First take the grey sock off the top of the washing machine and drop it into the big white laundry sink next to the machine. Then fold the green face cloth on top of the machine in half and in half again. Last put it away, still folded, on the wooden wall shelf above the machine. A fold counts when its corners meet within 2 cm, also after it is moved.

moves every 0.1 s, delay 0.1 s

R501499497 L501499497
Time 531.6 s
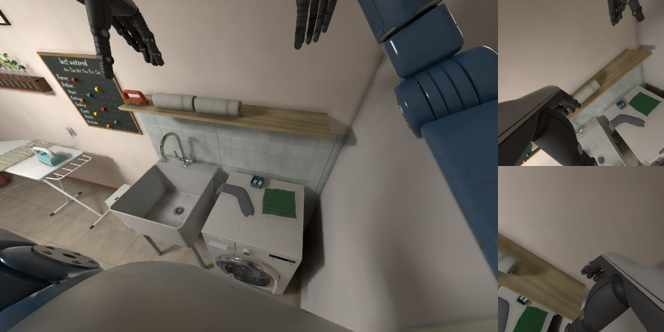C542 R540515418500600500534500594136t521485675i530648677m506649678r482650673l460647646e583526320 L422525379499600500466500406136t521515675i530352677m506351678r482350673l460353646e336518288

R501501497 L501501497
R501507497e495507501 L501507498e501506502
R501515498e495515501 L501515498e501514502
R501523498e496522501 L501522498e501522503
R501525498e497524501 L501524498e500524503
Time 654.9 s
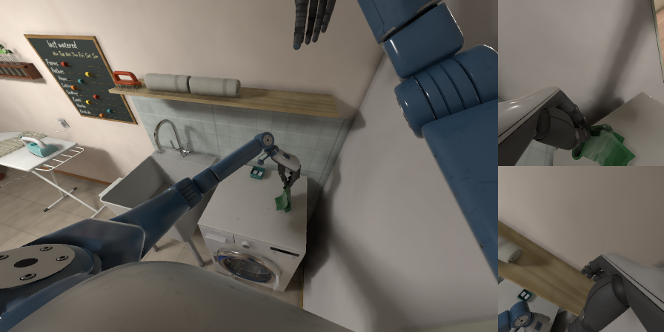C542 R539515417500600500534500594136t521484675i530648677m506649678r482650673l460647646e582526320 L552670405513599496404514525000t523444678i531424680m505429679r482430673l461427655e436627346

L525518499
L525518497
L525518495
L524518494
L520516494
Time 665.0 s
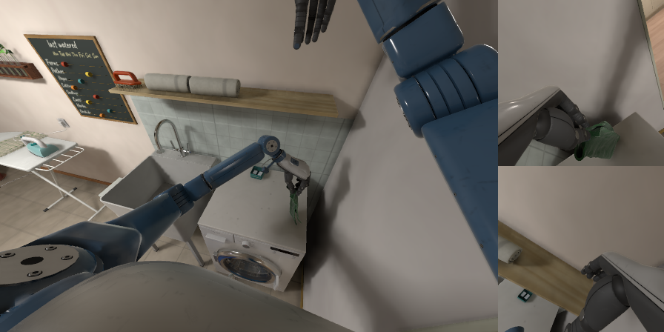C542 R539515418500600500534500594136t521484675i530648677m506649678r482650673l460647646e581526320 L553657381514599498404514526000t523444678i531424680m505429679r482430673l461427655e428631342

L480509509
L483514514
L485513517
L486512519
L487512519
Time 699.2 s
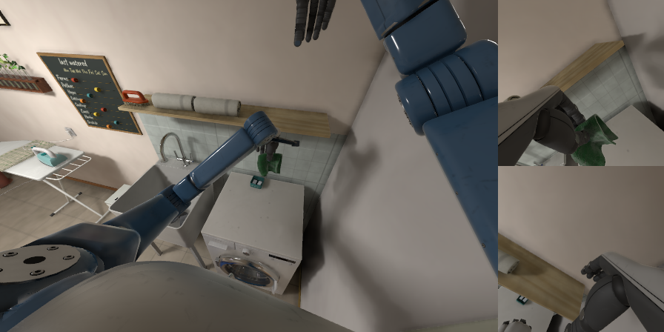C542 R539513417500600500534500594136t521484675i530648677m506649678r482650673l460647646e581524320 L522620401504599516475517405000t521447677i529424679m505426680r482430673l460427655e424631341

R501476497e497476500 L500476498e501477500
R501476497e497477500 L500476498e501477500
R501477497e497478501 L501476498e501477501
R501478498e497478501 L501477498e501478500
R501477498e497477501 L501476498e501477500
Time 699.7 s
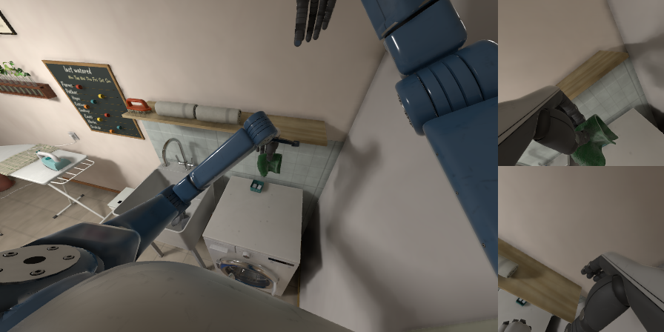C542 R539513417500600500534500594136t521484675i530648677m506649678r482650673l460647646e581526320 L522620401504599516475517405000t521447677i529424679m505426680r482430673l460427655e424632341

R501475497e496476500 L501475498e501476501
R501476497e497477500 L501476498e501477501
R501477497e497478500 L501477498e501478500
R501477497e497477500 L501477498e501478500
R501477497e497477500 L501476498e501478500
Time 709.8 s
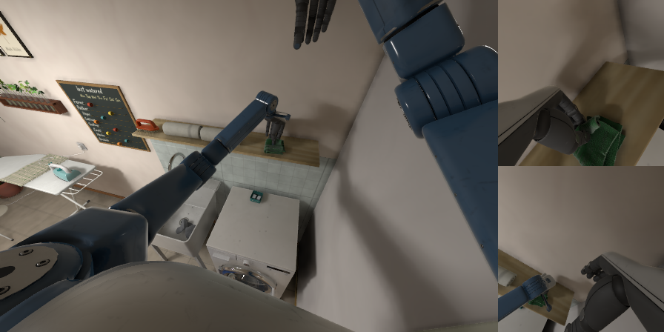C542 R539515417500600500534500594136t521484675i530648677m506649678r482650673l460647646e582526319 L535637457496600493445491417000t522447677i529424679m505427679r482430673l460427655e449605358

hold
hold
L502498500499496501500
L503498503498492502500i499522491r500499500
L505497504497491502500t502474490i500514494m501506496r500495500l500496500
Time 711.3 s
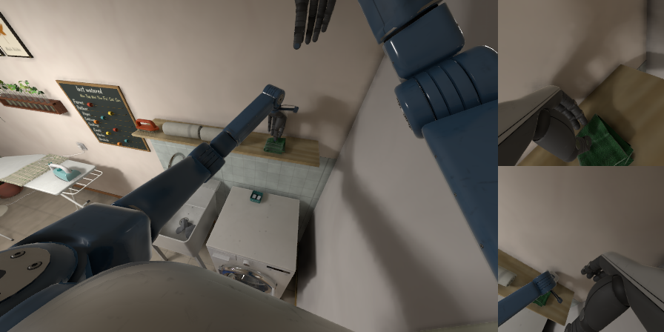C542 R539515417500600500534500594136t521484675i530648677m506649678r482650673l460647646e582526319 L539632462495599490458488410026t521457676i530410678m506410678r482409673l461407655e458597360

L507483487500514500500r500499500l500499500
L506489485499519501500e503488503
L506494484499522501500
L506499483499523500500
L507500483499524500500
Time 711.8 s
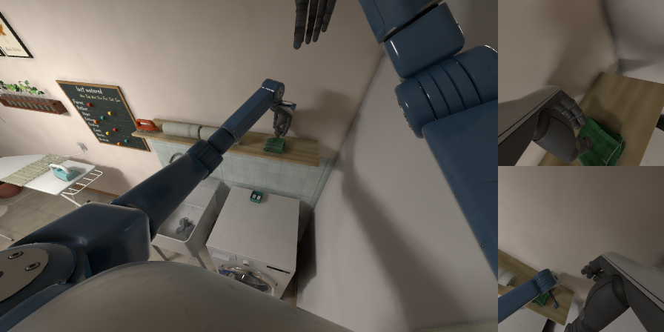C542 R539515417500600500534500594136t521484675i530648677m506649678r482650673l460647646e581526319 L541626457492599492437488423028t521458676i530409678m506409678r482408673l461406655e456595361

L507500482499524500500
L508500482498525500500
L508500482498525501500
L507500482498524501500
L507500482499523500500
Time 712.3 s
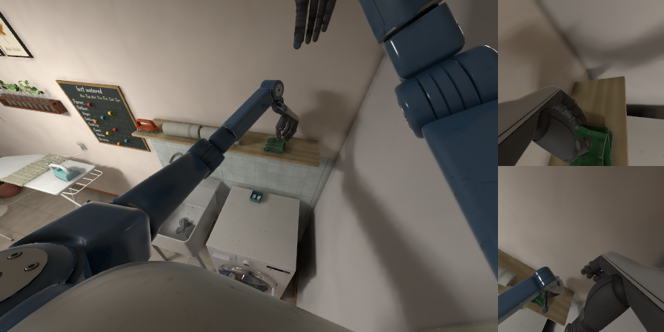C542 R539515417500600500534500594136t521484675i530648677m506649678r482650673l460647646e582526319 L545627449487599495409486462028t521458676i530409678m506409678r482408673l461406655e458594361

L506500484499521500500
L504499487499516500500
L503499490499511500500
L502499493499506500500
L501499496
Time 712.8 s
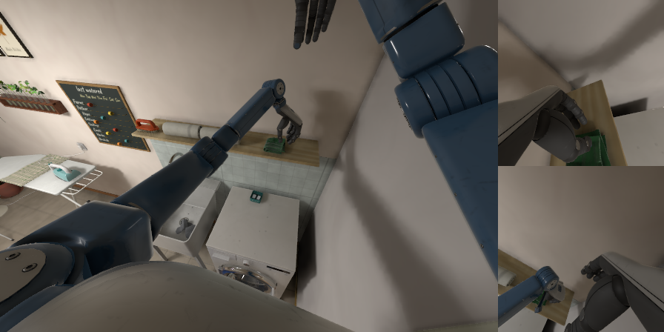C542 R539515417500600500534500594136t521484675i530648677m506649678r482650673l460647646e581526319 L547627443486599499401486491028t521458676i530409678m506409678r482408673l461406655e461592361

hold
hold
hold
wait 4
L501503496500501504500t500502500i500498500m500499500r500499500l500498500
L501509496500503507500
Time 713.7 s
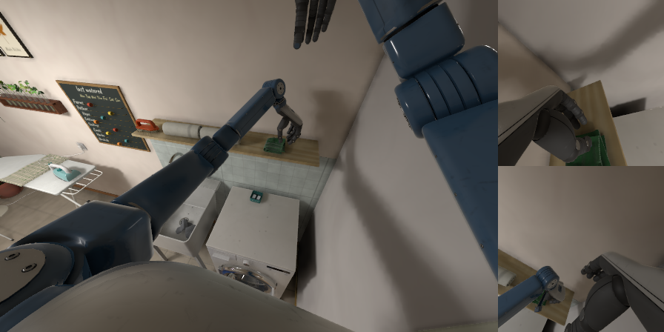C542 R539515417500600500534500594136t521484675i530648677m506649678r482650673l460647646e582526319 L547627443486599498401486491028t521458676i530409678m506409678r482408673l461405655e461591361

L502513496500504509500t500501500r500499500
L501513498500504510500
L502512497500504509500
L501508496501503507500
L500504496
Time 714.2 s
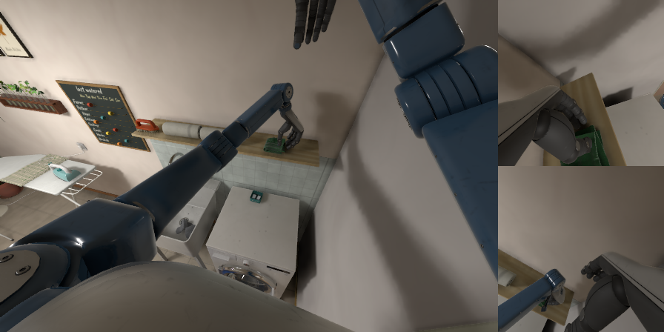C542 R539515417500600500534500594136t521484675i530648677m506649678r482650673l460647646e581526319 L547634443470596499404470498031t521460676i530407678m506408678r482407673l461404655e470586361

hold
L498498497500500500500
hold
hold
hold
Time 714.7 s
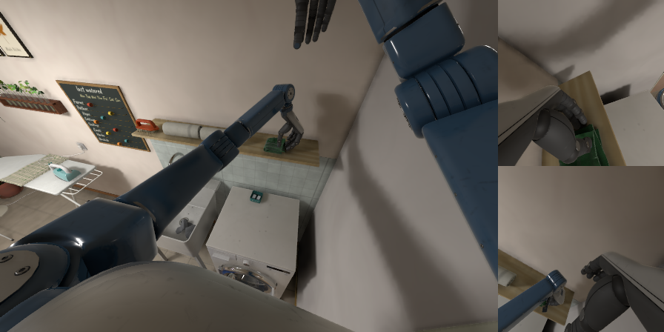C542 R539515417500600500534500594136t521484675i530648677m506649678r482650673l460647646e582526319 L546635443468595499405468499031t521460676i530407678m506408678r482407673l461404655e471585361

L501500497
L501502497
L501504497
L500503496
L499503496
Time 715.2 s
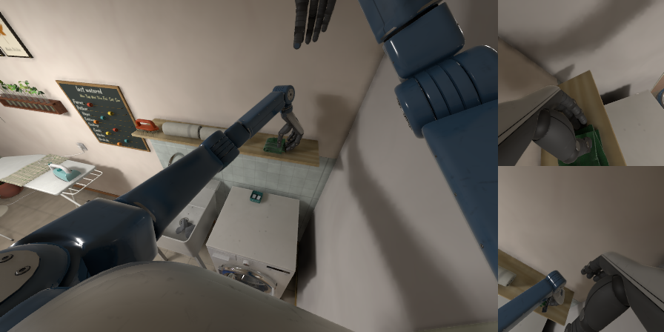C542 R539515417500600500534500594136t521484675i530648677m506649678r482650673l460647646e581526319 L547637443468595499405468499031t521460676i530407678m506408678r482407673l461404655e471586360

L499503497
L500504497
L500503497
L500503497
L500502497t500499500i500502500m500502500r500502500l500502500
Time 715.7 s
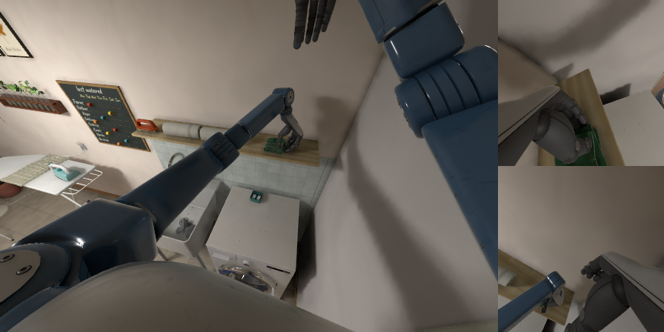C542 R539515417500600500534500594136t521484675i530648677m506649678r482650673l460647646e581526319 L546639443468595499405468499031t521460676i530407678m506408678r482407673l461404655e471587360

Lt500495500i500505500m500505500r500506500l500505500
R501499497 L499498496l500505500
L499498497i500505500m500505500r500506500l500506500
Lt500496500i500505500m500505500r500506500l500506500
Lt500496500i500505500m500505500r500506500l500506500
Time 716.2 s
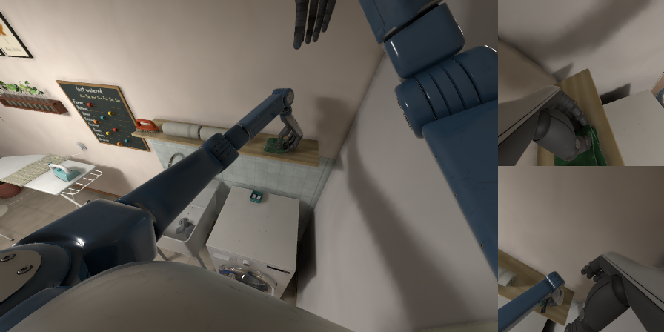C542 R539515417500600500534500594136t521484675i530648677m506649678r482650673l460647646e581526319 L546640443468595499405468499021t521456676i530414678m506414678r482414673l461411655e471587360

Lt500496500i500505500m500505500r500506500l500506500
Lt500495500i500505500m500505500r500506500l500506500
L501498497t500495500i500505500m500505500r500506500l501506500
L501497497t500494500i500506500m500505500r500506500l501506500
Lt500494500i500506500m500505500r500506499l500506500
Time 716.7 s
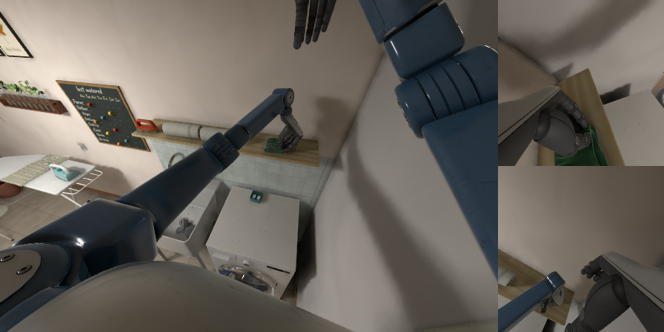C542 R539515417500600500534500594136t521484675i530648677m506649678r482650673l460647646e582526319 L546640443468595499405468499008t521451677i530421678m506422678r482424673l461420655e471587360

L500497497t500493499i500507499m500506499r500505499l500506500
L500497497t500491499i500508499m500506500
L500496497t500495499i499506499m500503500
L500496496t501484495i499509497m500504498
Lt503470490i498516494m500508496
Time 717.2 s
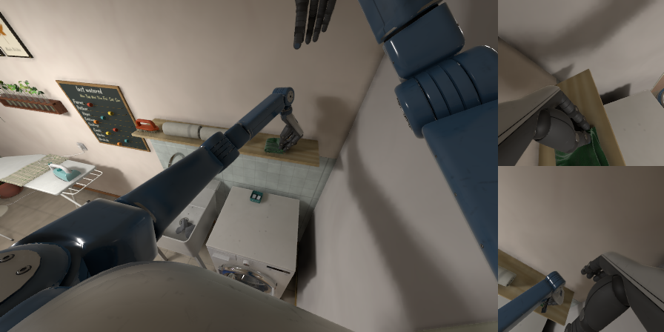C542 R539515417500600500534500594136t521484675i530648677m506649678r482650673l460647646e581526319 L546638443468595499405468499002t521450678i530426679m506427679r482430672l461427655e471587360

Lt505459483i498521491m501511494
hold
hold
hold
L498491497
L495483497
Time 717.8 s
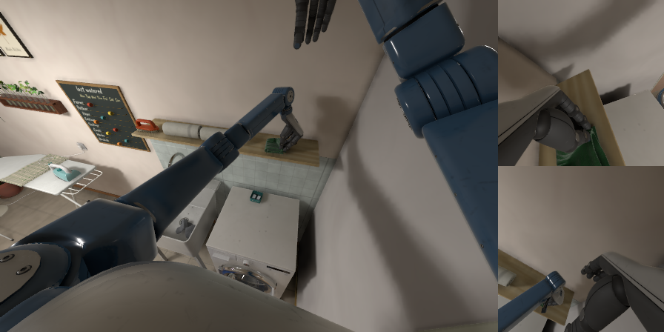C542 R539515417500600500534500594136t521484675i530648677m506649678r482650673l460647646e582526319 L546638442468595499405468499000t522446678i533427679m506427678r482430672l461427655e471587360

L493480496
L493484494
L494493491
L495501489
L498509490
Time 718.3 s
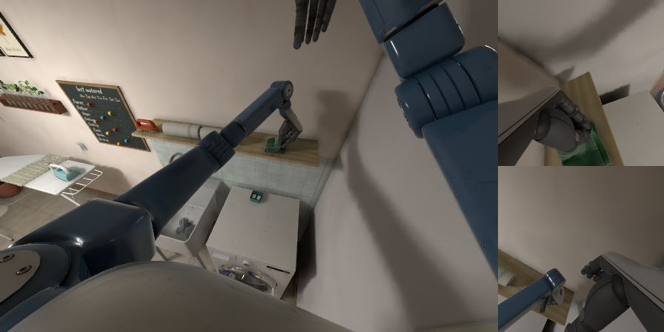C542 R539515416500600500534500594136t521484675i530648677m506649678r482650673l460647646e582526319 L544632442469595500405469499000t522446677i533427679m506427678r482430672l461427655e467587361

L502510493
L504512495
L504510497
L503506497
hold
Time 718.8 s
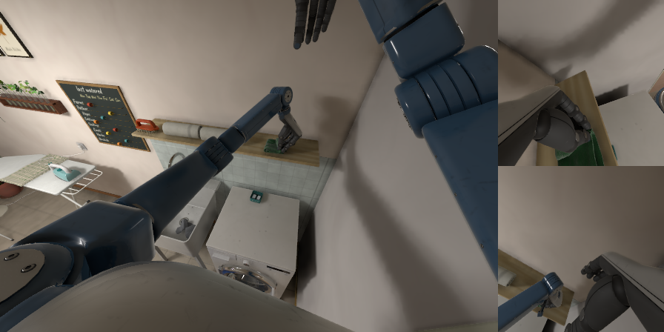C542 R539515417500600500534500594136t521484675i530648677m506649678r482650673l460647646e582526319 L543637439468595499405468499000t522446677i533427679m506427678r482430672l461427655e466591360

hold
hold
hold
L500493499
L499487501500501499500
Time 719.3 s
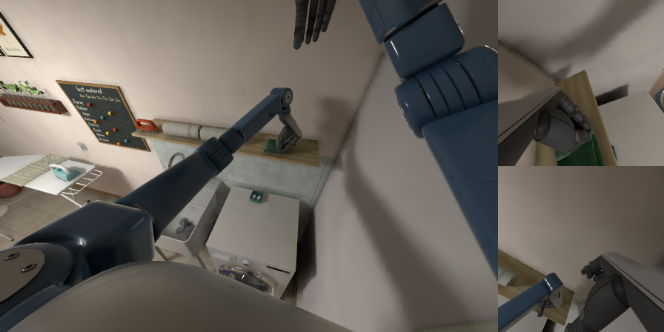C542 R539515417500600500534500594136t521484675i530648677m506649678r482650673l460647646e582526319 L544638439468595499405468499000t522446677i533427679m506427678r482430672l461427655e466592360

L499483502
L497484501
L496484500
L494485500
L495485500
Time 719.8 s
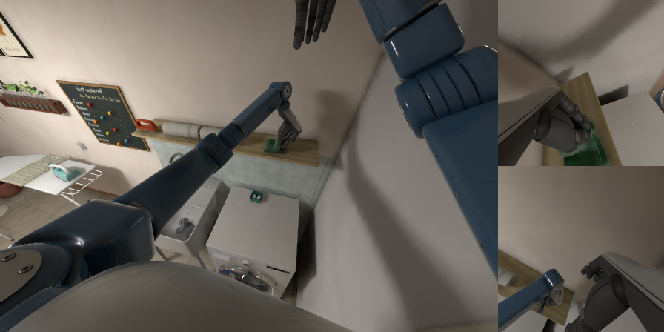C542 R539515417500600500534500594136t521484675i530648677m506649678r482650673l460647646e581526319 L542631441469595500405469500000t522446677i533427679m506427678r482430672l461427655e466588361

L496487500
L498491499
hold
hold
hold
hold
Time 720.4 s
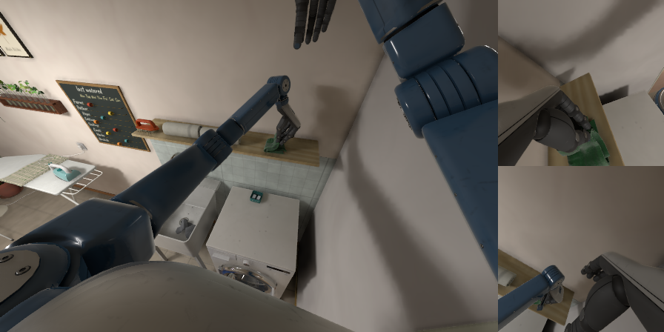C542 R539515417500600500534500594136t521484675i530648677m506649678r482650673l460647646e582526319 L540627442469595500405469500000t522446677i533427679m506427678r482430672l461427655e465585362

L505502500
L510506502
L513508502501500501500
L512508501
R502499497 L510508500
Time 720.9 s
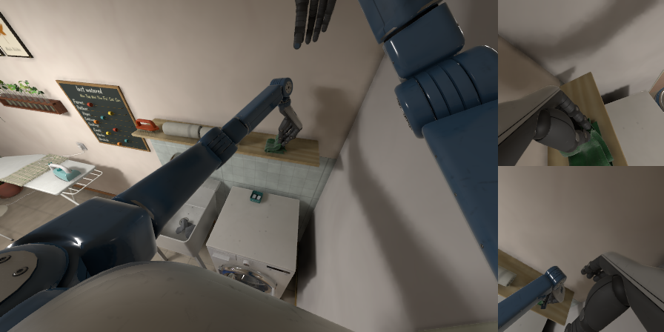C542 R539515417500600500534500594136t521484675i530648677m506649678r482650673l460647646e582526319 L544630444469595499405469500000t522446677i533427679m506427678r482430672l461427655e470583362

L506508499
L504507498
L503506498t503463485m500510495
L502504497t502473489i496512494m500504496r500496501l499495500
Lt500493496i498497498m500493498r500490500l500491500
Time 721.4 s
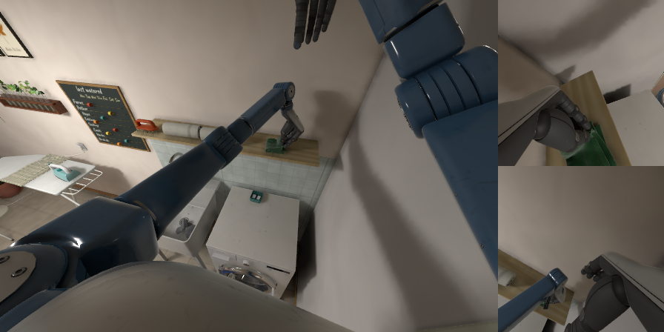C542 R539515416500600500534500594136t521484675i530648677m506649678r482650673l460647646e582526319 L547634445468595500405468500000t522446677i533426679m506427678r482430672l461427655e474582360

Lt500508499i497491498m500487499r500487500l500486500
Lt500512500i498487499m500487500r501491499l500491500
Lt501513501i497488500m500489501r500491500l500491500
Lt500506501i499493501m500496501l500494500
Lt500501500i500499500m500500501
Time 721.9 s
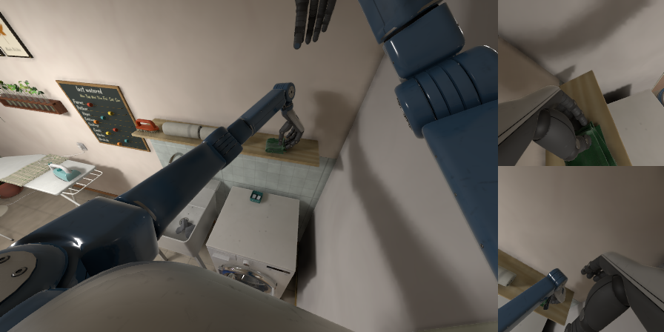C542 R539515417500600500534500594136t521484675i530648677m506649678r482650673l460647646e581526319 L547635445469595500405469500025t521456676i529410678m506410678r483414672l461411655e474582360

Lt500498500i501502500m500502500
hold
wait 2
L500487496501497498500
L499477496502493497500t500502500i500498500m500498500r500498500l500498500
L497476497503489496500t500506500i500495500m500495500r500494500l500494500
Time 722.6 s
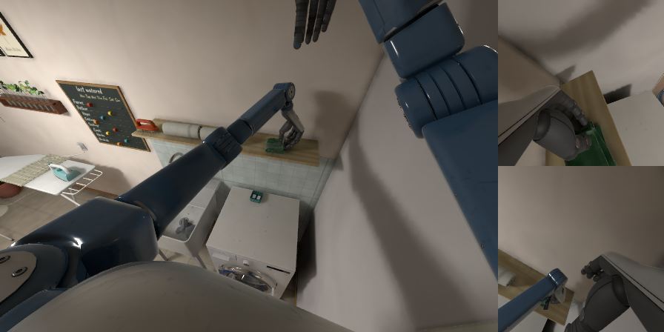C542 R539515416500600500534500594136t521484675i530648677m506649678r482650673l460647646e581526319 L547633445469595500405469498022t521455677i530412678m506411678r482412672l461408655e473583361

L496484496503486495500t500507500i500494500m500494500r500493500l500493500
L496491496504484495500
L497495496504482495500m500498500
L498497496504482494500e485515499
L498498497504482495500
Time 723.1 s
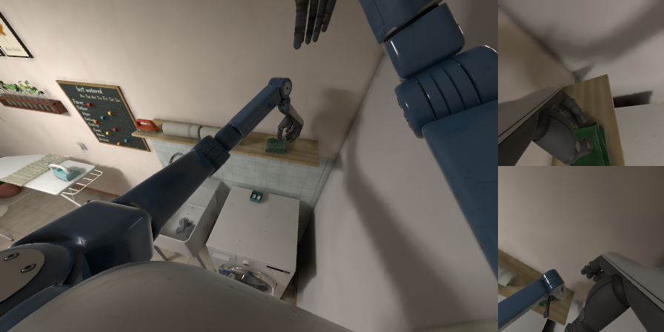C542 R539515416500600500534500594136t521484675i530648677m506649678r482650673l460647646e582526319 L546626444477597500407478472035t521462677i530405678m506405678r482404672l461401655e462592361

L498498497505483495500
L499498496505483495500
L498498496505483495500
L497499496504482495500
L497499496505482495500
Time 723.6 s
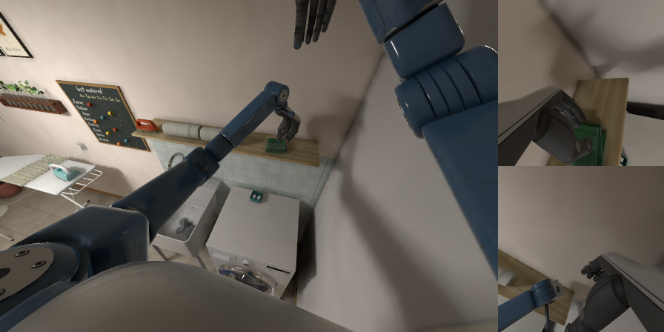C542 R539515417500600500534500594136t521484675i530648677m506649678r482650673l460647646e582526319 L545625444486599502417489445036t521462677i530405678m506405678r482404672l461401655e452602359

L497499496505483495500
L498499496505483495500
L498499496504483495500
L499500496504483496500
L499500496505482496500
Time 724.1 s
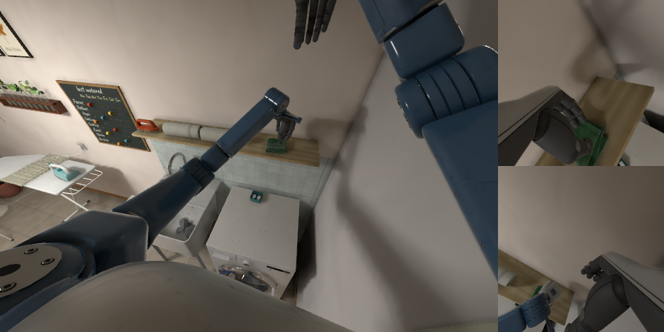C542 R539515417500600500534500594136t521484675i530648677m506649678r482650673l460647646e582526319 L543625443495600507442503419036t521462677i530405678m506405678r482404672l461401655e447611355

L500500496505482496500
L499500496505483496500
L499502495505483496500
L498505495504484496500
L498512496504486497500
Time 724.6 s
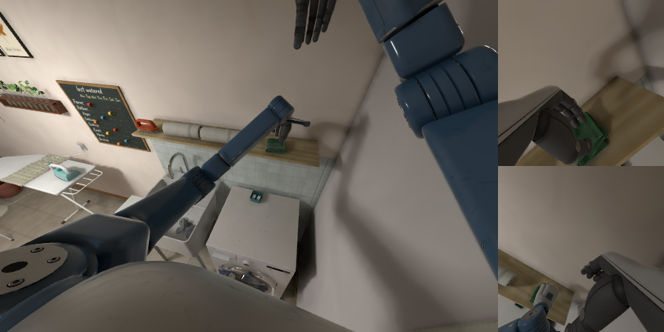C542 R539515417500600500534500594136t521484675i530648677m506649678r482650673l460647646e582526319 L542626443501599515471515405036t521462677i530405678m506405678r482404672l461401655e448618351

L499517497503489498500
L501521497502491498500
L501517498502493499500e505506496
L501510497
hold
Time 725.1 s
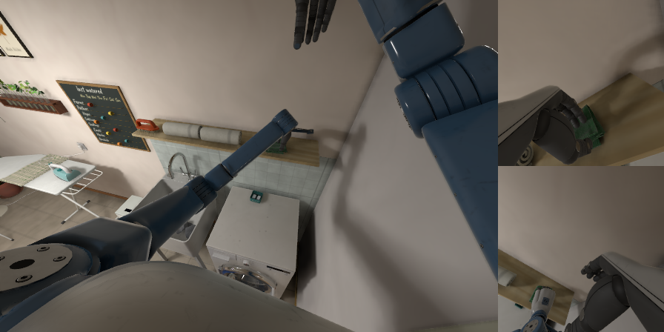C542 R539515417500600500534500594136t521484675i530648677m506649678r482650673l460647646e582526320 L542634443503598520491520402036t521462677i530405678m506405678r482404672l461401655e449625346

L501498498500500500500
hold
L501498498
L503498496
L505499495
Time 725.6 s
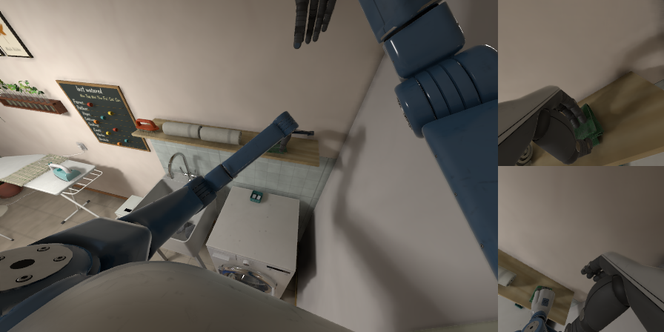C542 R539514417500600500534500594136t521484675i530648677m506649678r482650673l460647646e582526320 L542635443502598521492521402036t521462677i530405678m506405678r482404672l461401655e449625346

L506500495
L504502497
L503502497
L501502498
L501502498
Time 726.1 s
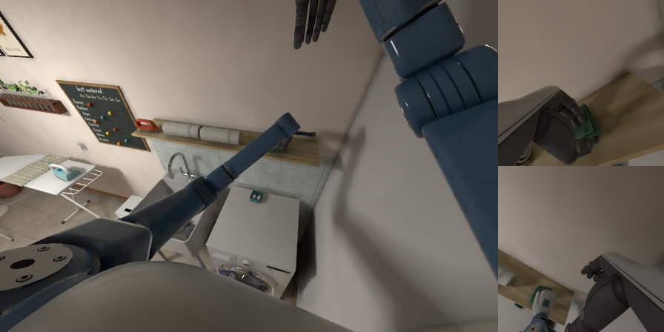C542 R539514417500600500534500594136t521484675i530648677m506649678r482650673l460647646e581526320 L543636442502598521492521402036t521462677i530405678m506405678r482404672l461401655e450626346

L500502498
L501501498
L501501498
hold
hold
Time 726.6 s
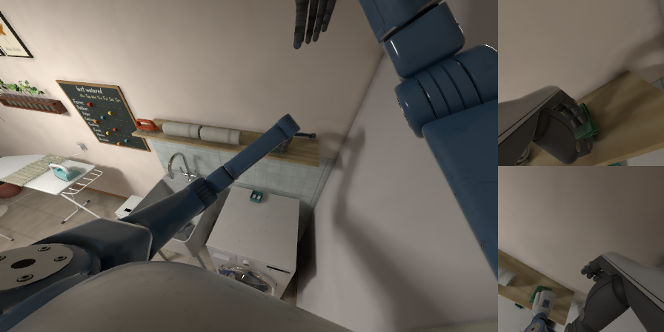C542 R539514417500600500534500594136t521484675i530648677m506649678r482650673l460647646e582526320 L543637442502598521492521402036t521462677i530405678m506405678r482404672l461401655e451626345

hold
hold
hold
hold
L500499499
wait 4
L501499498
L501500498
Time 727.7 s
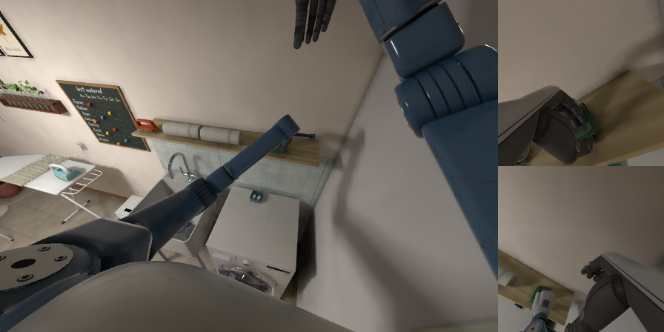C542 R539514417500600500534500594136t521484675i530648677m506649678r482650673l460647646e581526320 L543638442502598521492521402036t521462677i530405678m506405678r482404672l461401655e450626345

L501501498
hold
L501500499
L501501499
hold
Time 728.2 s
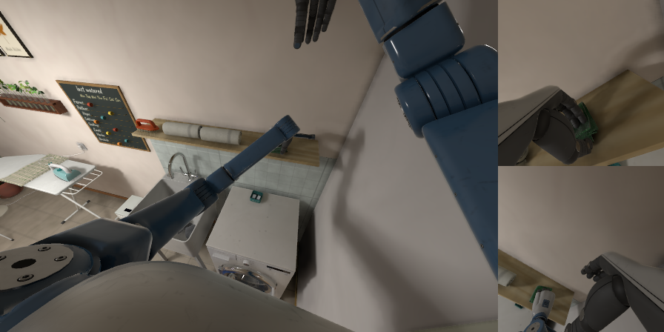C542 R539514417500600500534500594136t521484675i530648677m506649678r482650673l460647646e582526320 L544638442502598521492521402036t521462677i530405678m506405678r482404672l461401655e450627345

L501501498m500499500
hold
L500501498
Li500499500
L501499498
hold
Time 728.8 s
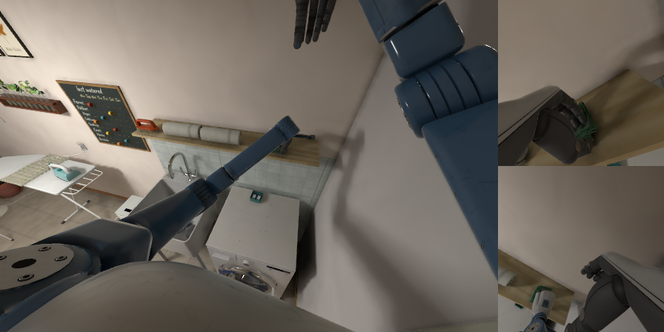C542 R539514417500600500534500594136t521484675i530648677m506649678r482650673l460647646e582526320 L544639442502598521492521403036t522462677i530405678m506405678r482404672l461401655e450627345

hold
Lm500499501
R501499497
Li499500500
hold
L500498499497500501500
L500497501491500501500m500501500l500501500
L501496502490500501500t500496500i501503500m500504500r500503500l500504500
Lt500495500i501505500m500506500r500504500l500505500
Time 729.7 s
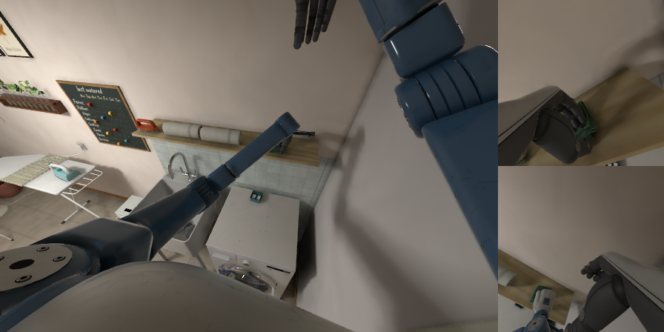C542 R539514417500600500534500594136t521484675i530648677m506649678r482650673l460647646e582526320 L543639443501599513492513401036t522462677i529405678m506405678r482404672l461402655e452625346

Lm500506500r500504500l500506500
Lt500496500i500505500m500506500r500504500l500506500
Lt500496500i500505500m500506500r500504500l500506500
Lt500496500i500505500m500506499r500504500l500506500
Lt500496500i500505500m500506499r500504500l500506500
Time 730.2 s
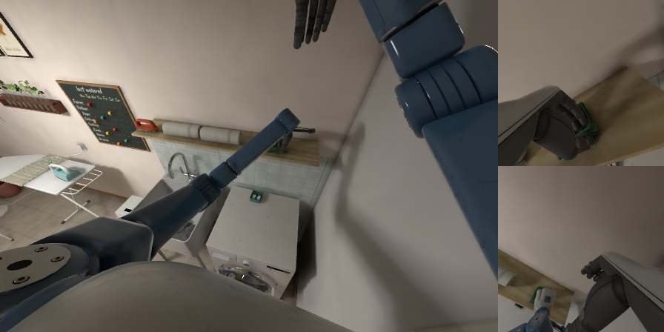C542 R539514417500600500534500594136t521484675i530648677m506649678r482650673l460647646e582526319 L544638443501599511492511401021t522455677i530413678m506414679r482411672l460411655e454623347

Lt499496500i500505500m500506500r500504500l500506500
Lt499496500i500505500m500505500r500504500l501506500
Lt500495500i500505500m500506500r500504500l501506500
Lt500495500i500506500m500506499r500504500l500506500
Lt500495500i500506500m500506500r500504500l500506500
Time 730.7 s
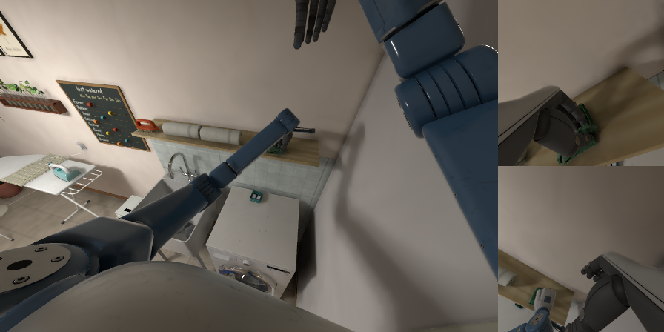C542 R539515417500600500534500594136t521484675i530648677m506649678r482650673l460647646e582526320 L543638443501599511492511401008t521449677i530420678m506421679r482418672l461421655e454623347

Lt500494499i500507499m500506499r500504500l500505500
Lt500493499i500508499m500507499r500504500
Lt500497499m500502499r500504500
Lt501483495i499509496m501506497r500507500
Lt503469489i498516493m501509495r500507500
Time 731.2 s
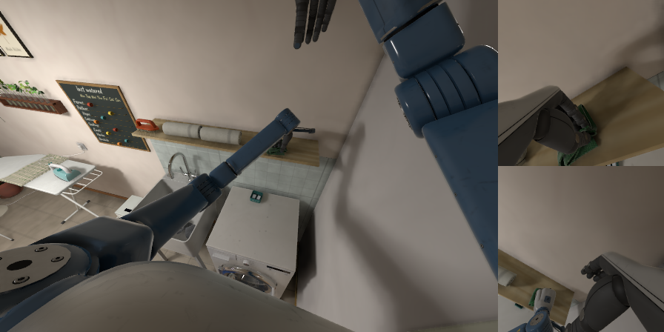C542 R539514417500600500534500594136t521484675i530648677m506649678r482650673l460647646e582526320 L544638443501599511492511401003t521449678i530425679m505425679r482424672l461427655e454623347

Lt504461484i498520491m501512494
L501500499499500500500m501512495
L501500500498500500500
L501499502497500500500m501511495
L501499502497500500500
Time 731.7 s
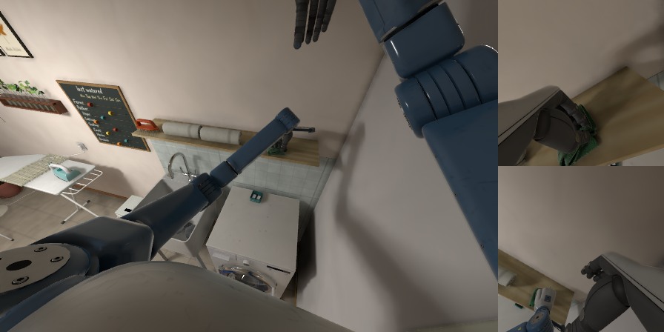C542 R539514417500600500534500594136t521484675i530648677m506649678r482650673l460647646e582526320 L544638443501600509492509401000t522446677i532424679m506426678r482430672l461427655e455622348

L501499502497500500500
L501500502497500501500
L501499502498500501500
L501499502498500500500
L501499502497500500500
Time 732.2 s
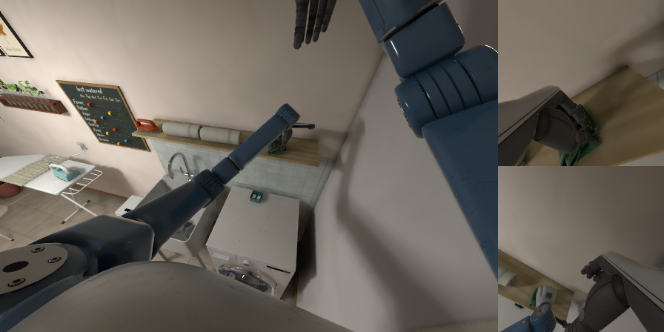C542 R539515417500600500534500594136t521484675i530648677m506649678r482650673l460647646e581526320 L544638445500600504492504400000t522446677i532424679m506427678r482430672l461427655e457619349

L501499502497500500500
hold
hold
L501499499500500500500
hold
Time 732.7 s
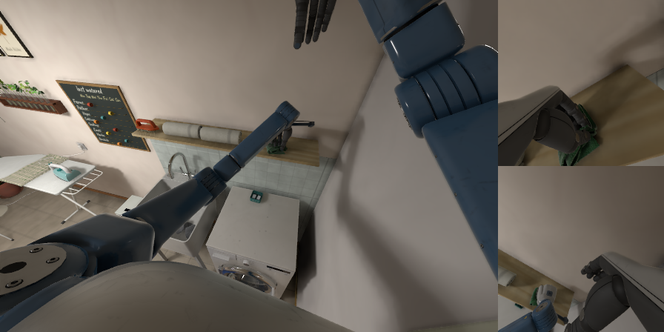C542 R539514417500600500534500594136t521484675i530648677m506649678r482650673l460647646e582526320 L544638446500600500492500400000t522446677i532424679m506427678r482430672l461427655e459617350

hold
hold
L500494498
L499488498
L498485497
L496486495
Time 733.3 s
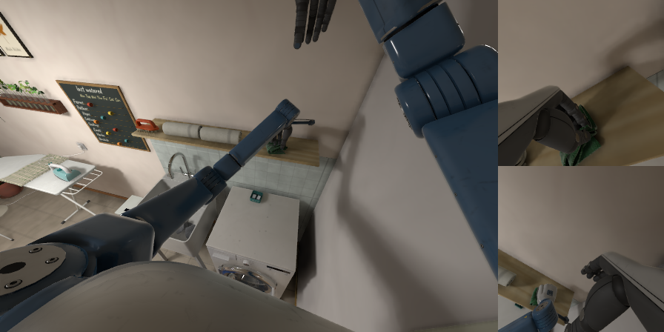C542 R539515417500600500534500594136t521484675i530648677m506649678r482650673l460647646e581526319 L543636446500600500492500400000t522446677i532424679m506427678r482430672l461427655e459617350

L495489493
L494492492
L494496491
L494497491
L496498494
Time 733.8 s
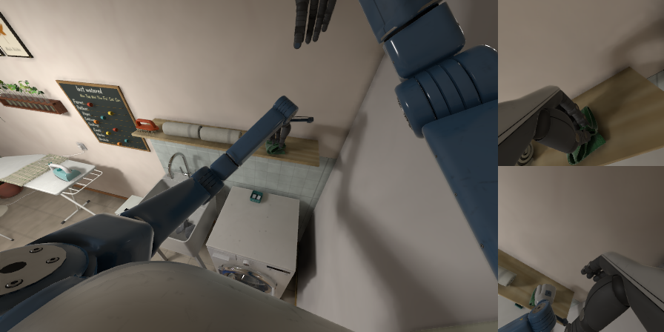C542 R539514417500600500534500594136t521484675i530648677m506649678r482650673l460647646e582526319 L540632443500600501492501400000t522446677i532424679m506427678r482430672l461427655e456617351

hold
hold
hold
L501503497
L501506497499500501500
